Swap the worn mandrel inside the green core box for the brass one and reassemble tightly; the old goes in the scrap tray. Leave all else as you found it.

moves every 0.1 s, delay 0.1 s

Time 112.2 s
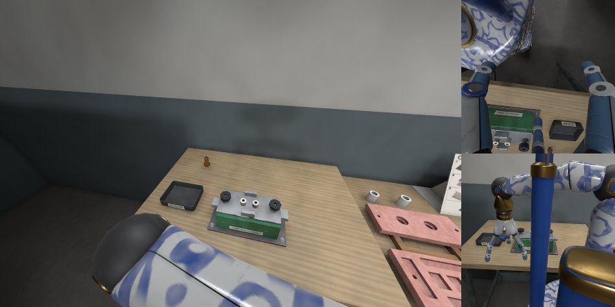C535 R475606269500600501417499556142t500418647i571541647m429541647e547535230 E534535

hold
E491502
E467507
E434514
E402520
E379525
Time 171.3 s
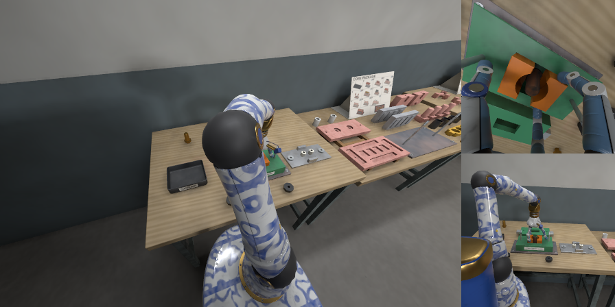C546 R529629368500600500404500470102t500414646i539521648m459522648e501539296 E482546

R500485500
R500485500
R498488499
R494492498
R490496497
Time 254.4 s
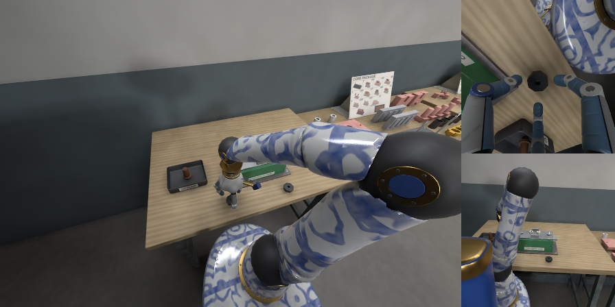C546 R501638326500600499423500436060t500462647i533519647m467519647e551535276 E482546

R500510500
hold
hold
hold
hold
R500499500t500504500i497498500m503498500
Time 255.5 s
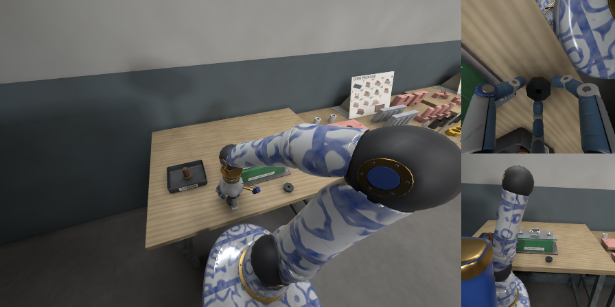C546 R501643327500600500423500436047t500469647i528516647m472516647e547534278 E482546

Rt500505500i496498500m504498500
Rt500505500i496498500m504498500
Rt500501500i500499500m504497500
Rt500503499i497498499m503498499
Rt500507497i491495496m508495496
Rt500509497i489494496m509494496
hold
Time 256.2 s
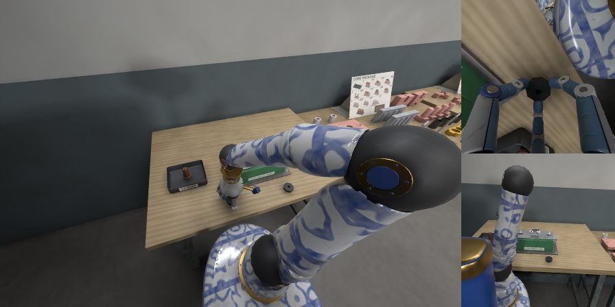C546 R501643327500600500423500436038t500474647i524514647m477514647e547534278 E482546

Rt500508497
R500497500m509495496
R500484502500499500500
R501469506
R503458514500497500500
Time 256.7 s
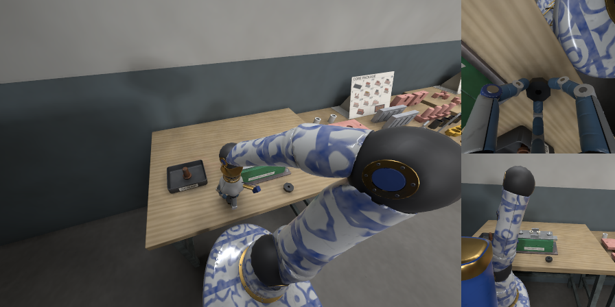C546 R501640327500600500424500435037t500475646i523514646m476514646e550534277 E482546

R503451521500494500500t500509497i489493496m512494496
R504449525500493500500t500510496i487492495m513493495
R505453529500493500500t500511496m514492495e499500508
R507464539500491499500e487497515
R508475547500489499500i487492494e476495520
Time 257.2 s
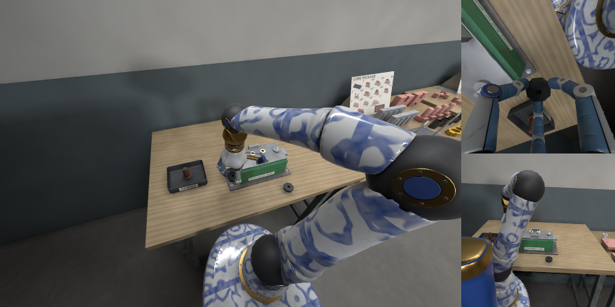C545 R504614338499600501430500428036t500475646i523514646m477514646e556536277 E482546

R508484546500489500500m513492494e476496521
R508490540501490500500e484500522
R505498528501493499500
R502504517501496499500
R501504509502498500500
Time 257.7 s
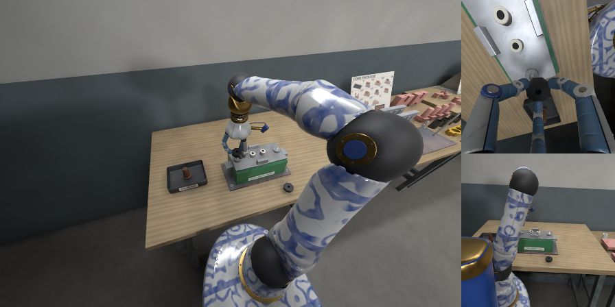C546 R508607359500600499444499417036t500475646i523513646m477513646e547536289 E482546

Rt500509497i489494496m511494496
Rt500507498i491495497m509495497
Rt500507497m509495496
hold
hold
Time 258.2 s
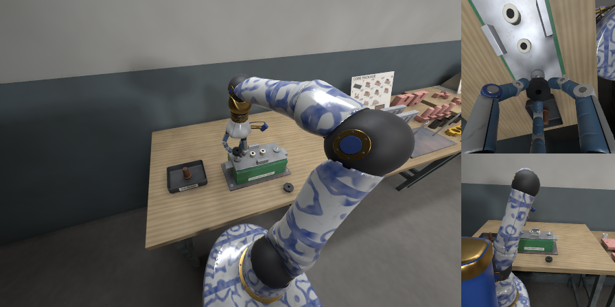C546 R508608362500600501445500416037t500475647i523513646m477514646e548536291 E482546

hold
R500500500
R501502500
R502504500499500499500
R503505501
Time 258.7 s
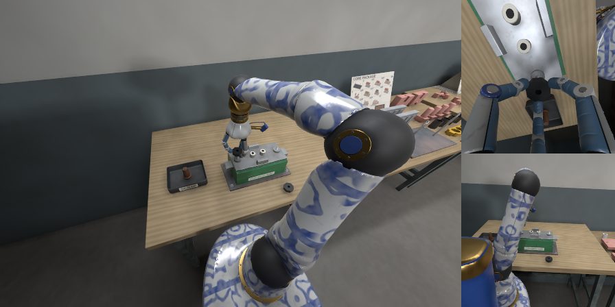C546 R509608362500600501445500416037t500475646i523514646m477514646e548536291 E482546

R501505501
R500504500
R500505500
R500505500
R500505500
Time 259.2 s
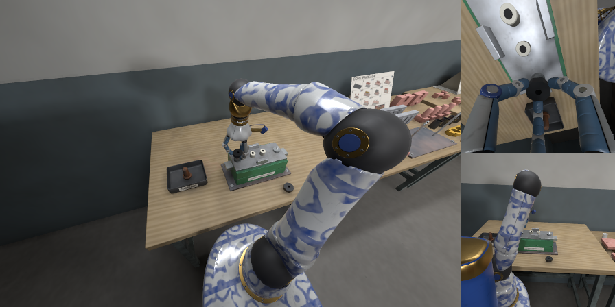C546 R509612362501600500445500416037t500475646i523514646m477514646e549537292 E482546

R500505500
R500505500
hold
R500499500t500509497i489494496m511493496
Ri488494495m512493495
hold
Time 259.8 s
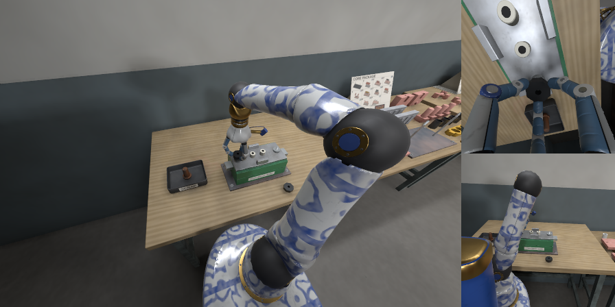C546 R509613362501600500445500416037t500475646i523513646m477513646e549537292 E482546

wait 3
Rt500507498i492496497m509495497
R500499500t500502499i497499499m503499499
Rt500499500i501500500m499500500
R500500500t500499500i501501500m499501500
Rt500498500i501501500m498501500
Rt500498500i502501500m498501500
Rt500493500i505503500m495503500
Rt500489500i509505500m491505500
Rm493504500
hold
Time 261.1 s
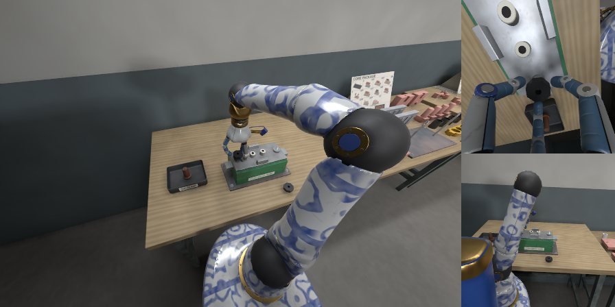C546 R509613362501600500445500416049t500468647i528516646m472516646e549537293 E482546

Rt500498500
R497499496498500501500
R493498489495500504500
R496497484493500505500
R506497482492500505500
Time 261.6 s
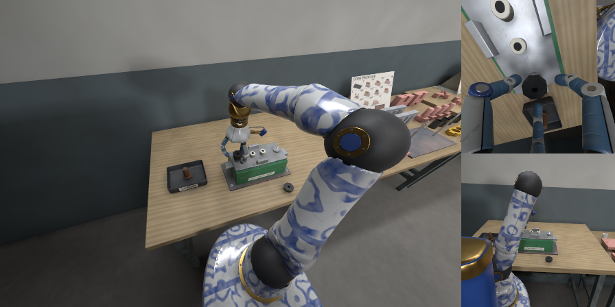C546 R508613360498600496446496416063t500460647i534520646m466520646e550537293 E482546

R507498479494500504500
R500499477497500502500t500506499
R490500480t500508499
R481500487t500509499
R476500497t500509499
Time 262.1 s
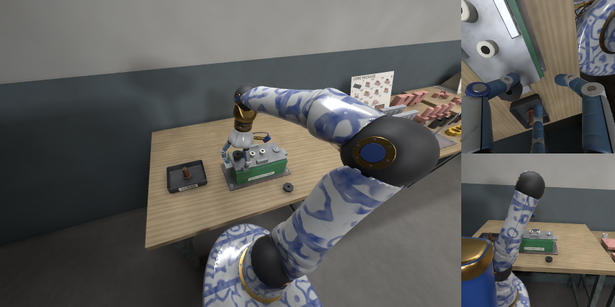C545 R508612349493599489445487417066t500456647i534520646m466520646e553537287 E482546

R473500508
R481501517
R490500521t500496501
R499501522t500493501
R510501520t500491502
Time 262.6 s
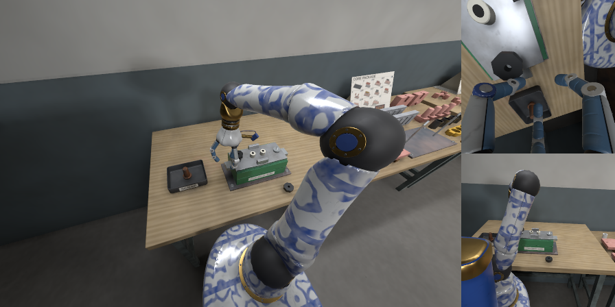C545 R498612353493599488446486417057t500469645i534520646m466520646e548537294 E482546

R519501513t500489502e506503504
R525501503t500488502e506499492
R528501492t500489502e505496483
R523501482e502493476
R511500478t500502500e498492475
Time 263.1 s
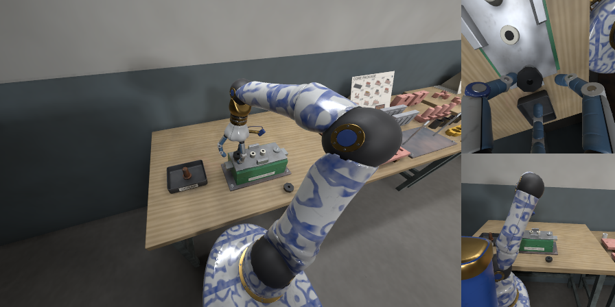C546 R506612358492599489447486416067t500454647i534520646m466520646e550538295 E482546

R501500478t500505499e495493478
R491501481t500507499e493495486
R482500487t500509499e491496495
R476500496t500510499
R472500508t500509499
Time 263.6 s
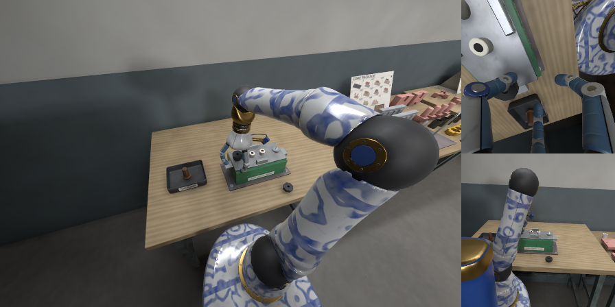C545 R506612348493599488445487418067t500454647i534520646m466520646e547535285 E482546

R477500518t500501500
R489500523t500496501
R500500523t500494501
R509501520t500492502
R519501514t500490502
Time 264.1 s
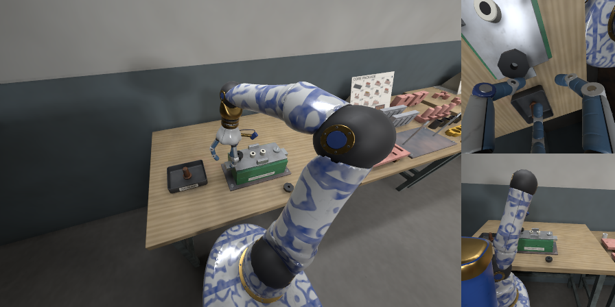C546 R498612356493599488446486417057t500469645i534520646m466520646e546537295 E482546

R526501505t500488502e506500494
R529501493t500488502e502495483
R524501482t500496501e498492475
R511500479t500501500e493491474
R500500478t500504500e490492477
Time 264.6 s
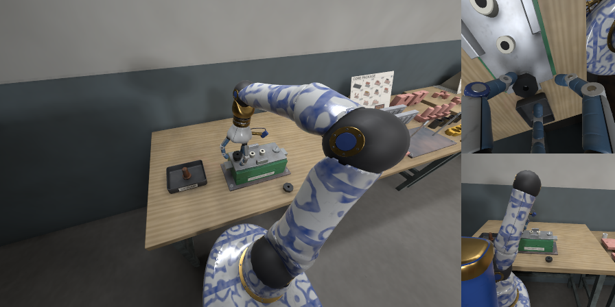C546 R508612356492599489447487416068t500452647i534520646m466520646e547536290 E482546

R491500481t500506499e489494484
R482501487499500500500t500508499e489497494
R476500497t500510499
R472499508t500510499
R476500518t500502500
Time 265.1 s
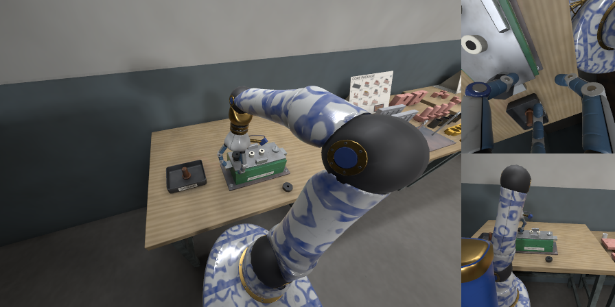C545 R503613348493599488444486418062t500462646i534520646m466520646e541533284 E482546

R489501523t500496501
R500501523t500494501
R509501521t500491502
R519501513t500489502
R526501505t500488502e504499493
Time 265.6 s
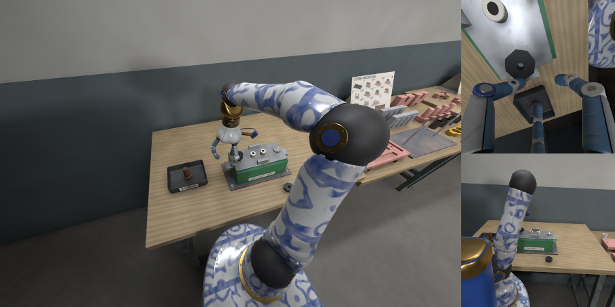C546 R499613357493599488446486417058t500469645i534520646m466520646e545537296 E482546

R529501493t500488502
R524501482t500496501
R511500479t500502500
R500500479t500505500
R491500482t500507499e480493481
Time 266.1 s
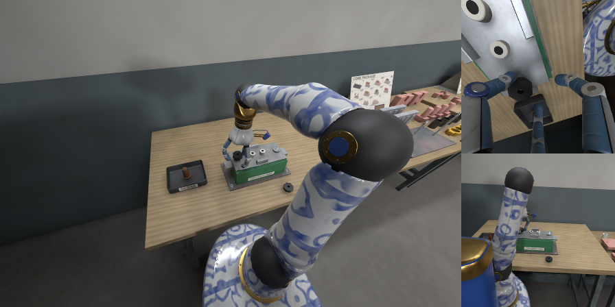C546 R509613355492599489447486417069t500451648i534520646m466520646e542534286 E482546

R482501487t500508499e483496490
R476501496t500510499
R472499507t500510499
R472498518t500505499
R488500523t500497501
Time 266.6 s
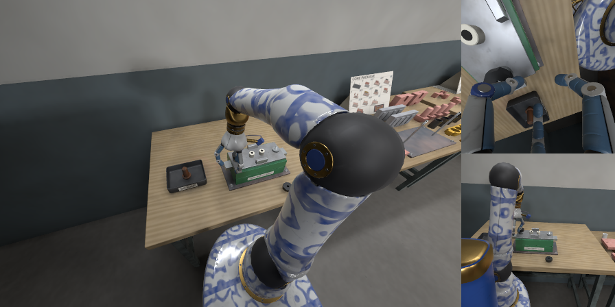C545 R501613349493599489444487418059t500467645i534520646m466520646e534532283 E482546

R501501523t500495501
R509502520t500492502
R518502513t500489502e508503506
R526501504t500487502e503498494
R529501493t500486502
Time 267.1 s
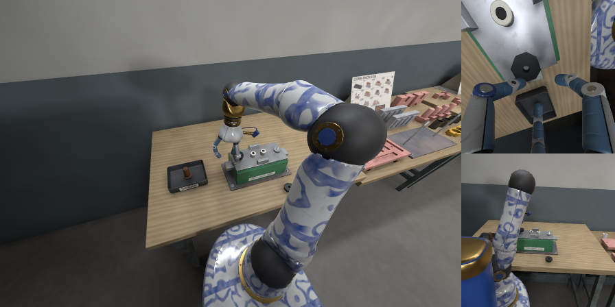C546 R500613358492599488447486417057t500469645i534520646m466520646e544536295 E482546

R525501482
R511500479
R500500478t500504500
R500501483t500506500e478494479
R505501492t500508500e498499492
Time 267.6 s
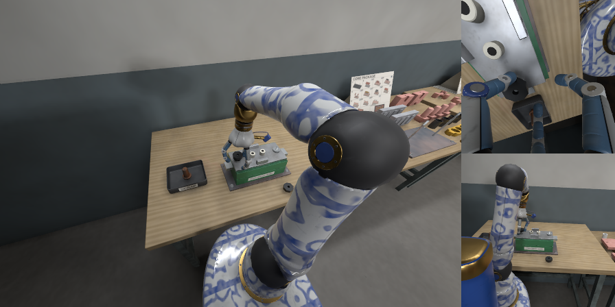C546 R509613352492599489446486417069t500452647i534520646m466520646e536532282 E482546

R509500505501500499500t500509500e506501502
R509501518504500497500
R501502526507500496500t500502499
R492503528508500495500t500500499
R489502522507500496500
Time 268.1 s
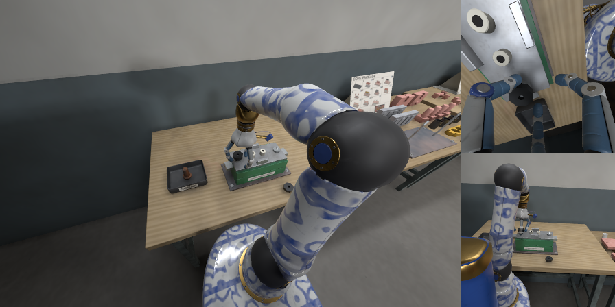C546 R512614356496600494446493416062t500461647i534520646m466520646e538533284 E482546

R493501510t500499500
hold
R500500500
hold
Rt500505500i496498500m504498500
R500499500
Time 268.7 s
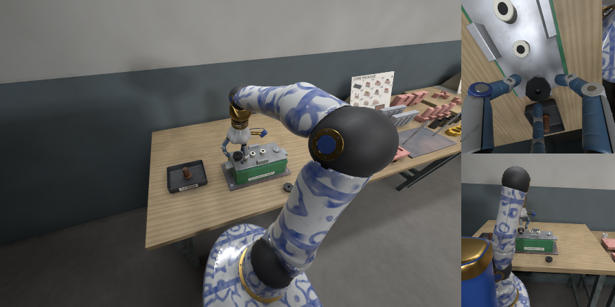C546 R509615362500600500445500416063t500460646i534520646m466520646e540534289 E482546

Rt500505500i496498500m504498500
Rt500505500i496498500m504498500
Rt500505500i496498500m504498500
Rt500505500i496498500m504498500
Rt500505500i496498500m504498500
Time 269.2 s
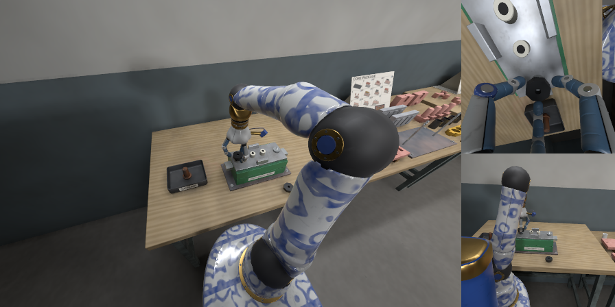C546 R509615362500600500445500416049t500468646i529517646m472517646e540534289 E482546

Rt500504500i496498500m504498500
Rt500499500i496498500m504498500
Rt500499500i496497500m504498500
Ri499499500m501499500
Rt500511496i488493495m511493495
Rt500521491i476487487m523487487
Rt500528487i468482479m532482479
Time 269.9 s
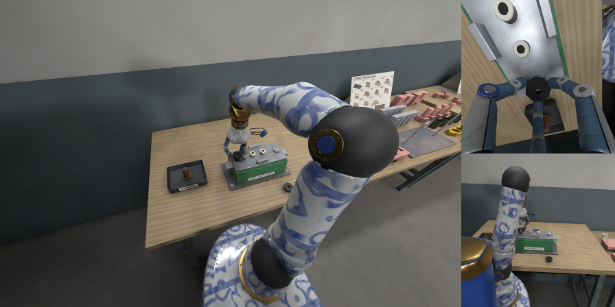C546 R509615362500600500445500416038t500471646i523513646m477513646e540534289 E482546

R500500500
Rm531483480
R500500500500511500500t500525488
R500500500500532500500
R500499500499546499500e486497495
R500499500499550500500
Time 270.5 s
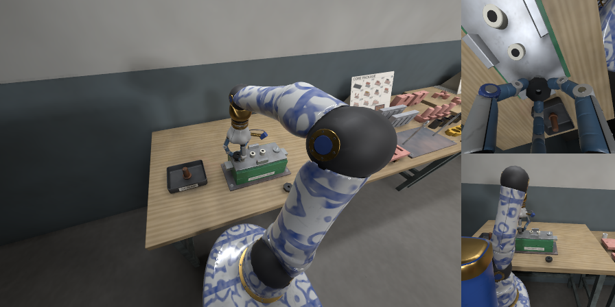C546 R509615362500600500434500425035t500474646i522512646m479514645e538534288 E482546

R500500500500551500500
R500499500500550500500i468485480m529481481
R500499500500550500500
R500499500500550500500e493499498
R500499500499551500500
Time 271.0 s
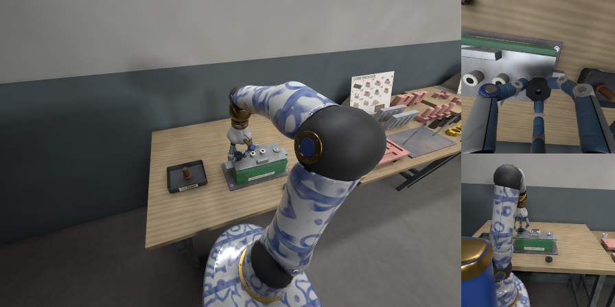C546 R509615362500600500402500519035t500474646i523512646m479514645e534533286 E482546

R500499500499550500500
R500499500500550500500
R500499500500550500500
R500499500500551500500t500522490i469488483m526482484
R500499500500551500500t500518493i473491487m521484488
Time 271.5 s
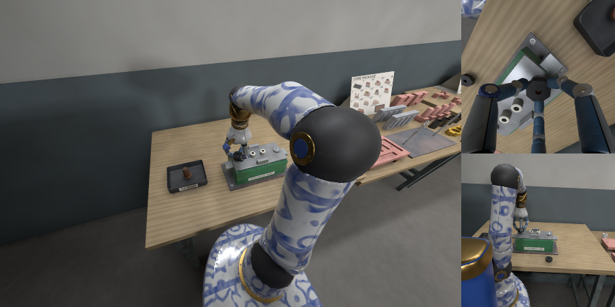C546 R509615362500600500460500592035t500474646i523511646m480514645e532533286 E482546

R500499500500551500500t500520491i469492484m522480485
R500499500499551500500t500522489i465494481m524475482
R500499501500544500500t500523489i462496480m523472481
R500500500500498500500i461499480m521469481
Ri461502480m520467480
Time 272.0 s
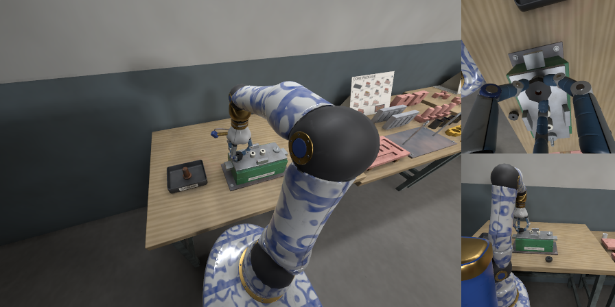C546 R509615362500600499542500591034t500475645i525504645m484520645e532533286 E482546

Ri462500480m521468481
hold
Ri463500480m523469480
Rt501521490i465497481m524472481
Rt500510496i483498493m512489494
R502499499t500499500i500500501m501500500
Rt500499500i501501500m499500500
Rt500499500i500501500m498500500
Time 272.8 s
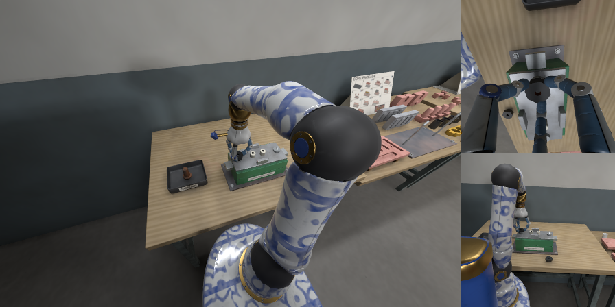C546 R509615362500600500533500594036t500475646i524507646m480519646e532533286 E482546

R501499500t500498500i500502499m498500500
Rt500497500i501503499m496501500
R506490498500496500500t500490500i508509500m491502500
R513477495500489500500i509510501m491500501
R529479489500476500500t500494501i507510501m493499501
